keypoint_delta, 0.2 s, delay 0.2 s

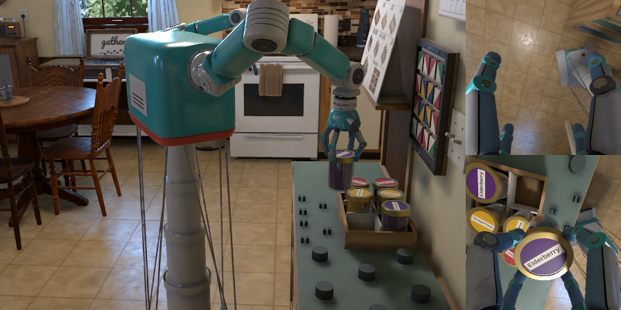R 279 453 1312, 0 100 1, -78 -1 62, 65, tips 0 -39 123, 40 0 123, 0 40 123, -39 0 123. L 25 368 2133, 0 100 0, 83 0 -55, 126, tips 0 73 123, 73 0 123, 0 -73 123, -73 0 123. Base. Camera 687, -1 32 95, 100 2 0

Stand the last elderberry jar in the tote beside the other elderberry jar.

R536534442481500499521500499t500523493i466500488m500466488r533500488 L501500500 B500500500
